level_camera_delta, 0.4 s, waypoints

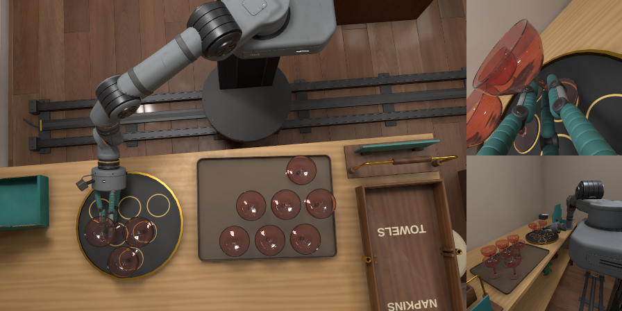R -373 1340 -10, -3 31 -95, -100 0 3, 17. Base. Camera 2253, 1 99 17, 100 -1 0

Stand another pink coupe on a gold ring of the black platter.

R504506496500499500483 B500500500
